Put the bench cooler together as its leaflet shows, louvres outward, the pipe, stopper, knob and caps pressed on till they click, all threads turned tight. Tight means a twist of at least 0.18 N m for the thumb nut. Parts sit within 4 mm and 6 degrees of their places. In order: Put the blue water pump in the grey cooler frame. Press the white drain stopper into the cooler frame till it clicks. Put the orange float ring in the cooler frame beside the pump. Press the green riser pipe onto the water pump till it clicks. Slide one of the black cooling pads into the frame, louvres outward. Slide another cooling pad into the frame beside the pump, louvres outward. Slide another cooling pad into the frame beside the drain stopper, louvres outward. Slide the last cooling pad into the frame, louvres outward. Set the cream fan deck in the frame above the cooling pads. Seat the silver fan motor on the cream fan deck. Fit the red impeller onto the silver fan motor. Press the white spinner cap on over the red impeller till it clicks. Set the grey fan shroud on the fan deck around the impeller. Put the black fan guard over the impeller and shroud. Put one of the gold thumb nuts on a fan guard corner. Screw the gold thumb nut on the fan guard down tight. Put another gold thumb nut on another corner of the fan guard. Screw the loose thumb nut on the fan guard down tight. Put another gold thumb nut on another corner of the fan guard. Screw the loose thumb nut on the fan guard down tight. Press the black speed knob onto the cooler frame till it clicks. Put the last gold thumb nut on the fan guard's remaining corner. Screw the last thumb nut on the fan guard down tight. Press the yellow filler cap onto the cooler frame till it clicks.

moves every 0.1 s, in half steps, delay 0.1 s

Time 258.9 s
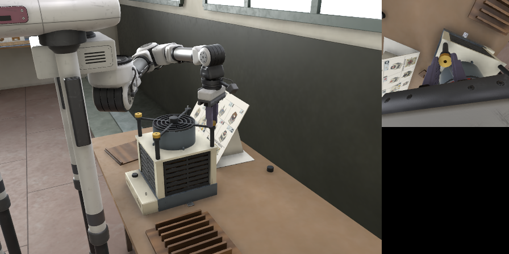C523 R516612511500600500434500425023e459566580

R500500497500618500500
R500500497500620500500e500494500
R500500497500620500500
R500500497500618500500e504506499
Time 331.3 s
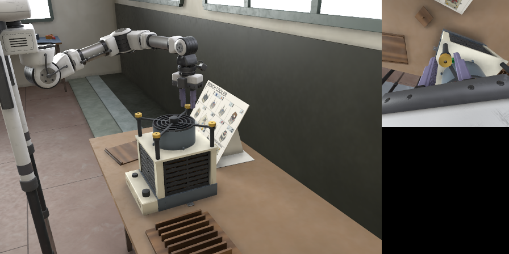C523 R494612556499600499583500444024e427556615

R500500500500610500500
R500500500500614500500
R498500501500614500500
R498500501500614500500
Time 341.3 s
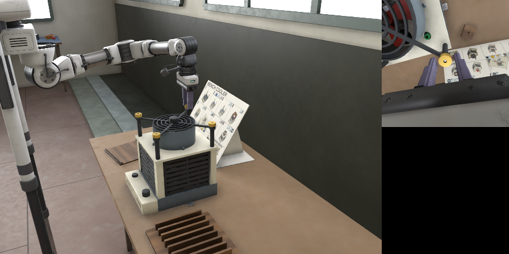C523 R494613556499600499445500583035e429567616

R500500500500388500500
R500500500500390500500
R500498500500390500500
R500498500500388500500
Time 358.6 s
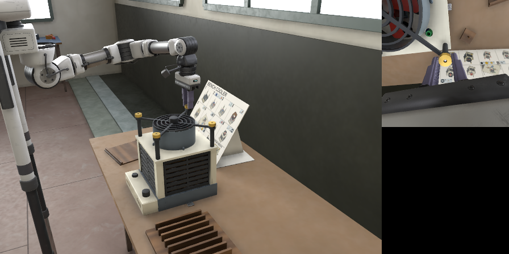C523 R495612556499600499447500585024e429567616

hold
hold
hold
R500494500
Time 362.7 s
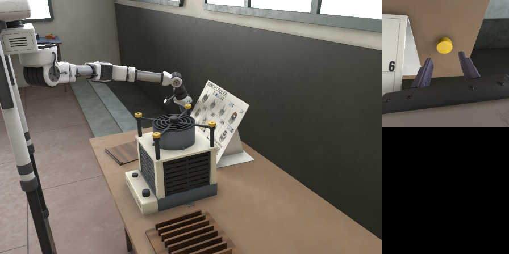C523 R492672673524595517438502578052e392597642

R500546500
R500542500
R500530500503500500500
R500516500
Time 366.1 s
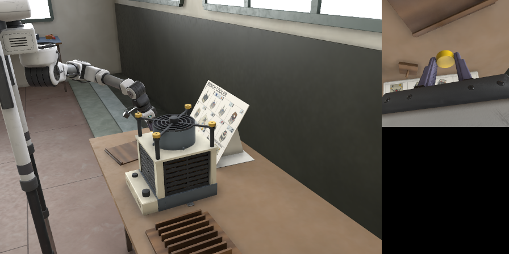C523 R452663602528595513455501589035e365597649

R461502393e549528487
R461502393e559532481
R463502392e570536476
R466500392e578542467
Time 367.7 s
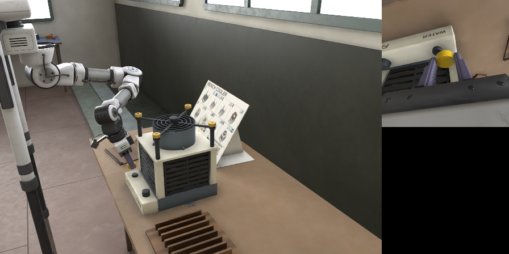C523 R441660525527595513457500590035e433596607

R508518494
R502514499
hold
hold
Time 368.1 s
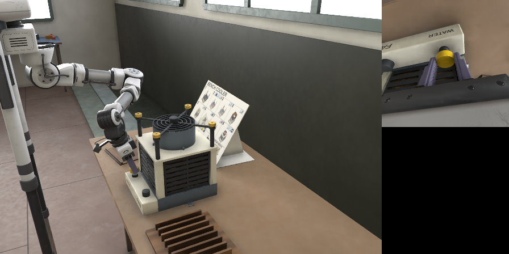C523 R443663524527595513457500590035e433597606

hold
R500506500
R500514500
R500518500
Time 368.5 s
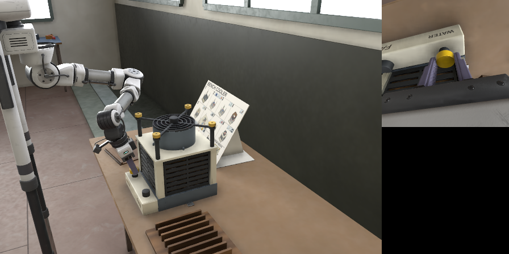C523 R443664524527595513457500590035e433598606

R500518500
R500518500
R500518500
R500516500
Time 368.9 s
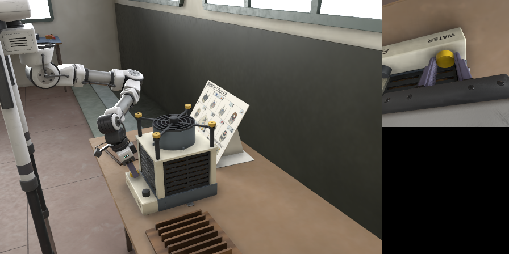C523 R443667523527595513457500590035e433599605

R500518500
R500518500
hold
R498506501
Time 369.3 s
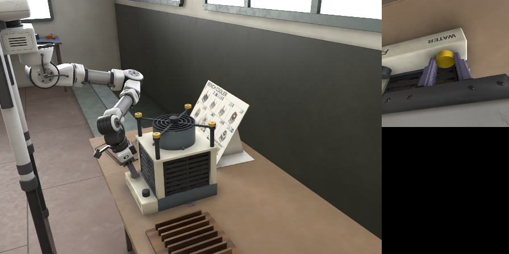C523 R443667523528595513457501590035e433599605

R498496501
R498494501
Re497504502
hold
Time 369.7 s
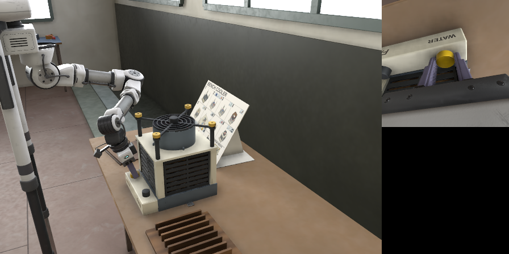C523 R443667523527595512457501590035e433599605

hold
R498494501500500500510
hold
hold
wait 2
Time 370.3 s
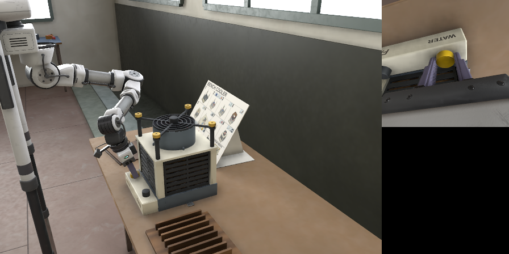C523 R443667523527595512457501590045e433599606

hold
R502498499
R502486499
R500468500
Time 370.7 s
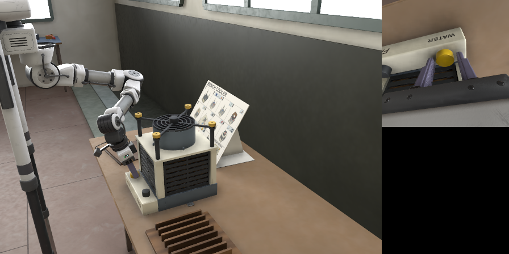C523 R443666523527595512457501590045e433599606

R500440500
R500414500500500500513
R500400500e516416500
R500402500500500500525e514398499
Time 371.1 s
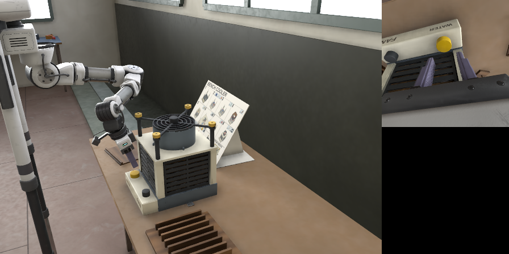C523 R443650524527595512457501590045e435589606

R500424500
R500452500
R501478502
hold
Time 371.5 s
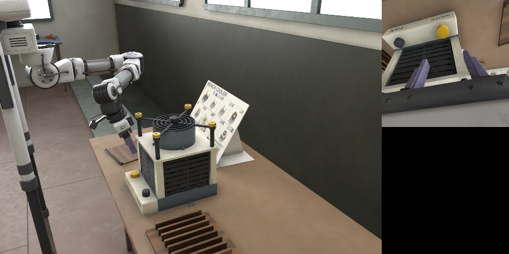C523 R443639524527595512457501590070e436578606

hold
hold
hold
hold
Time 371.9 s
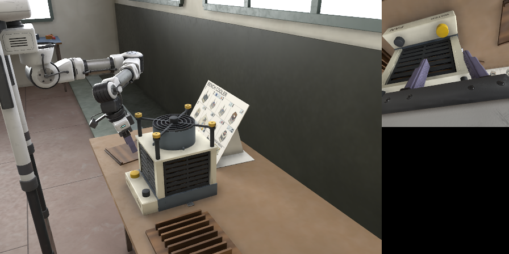C523 R443639524527595512457501590070e436578606

hold
hold
hold
hold
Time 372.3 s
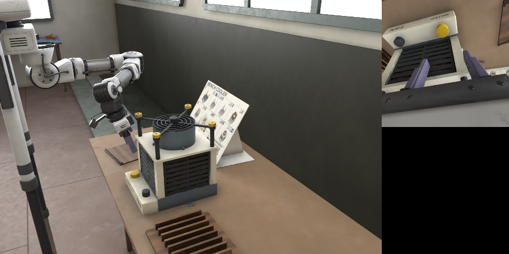C523 R443639524527595512457501590070e436578606

done
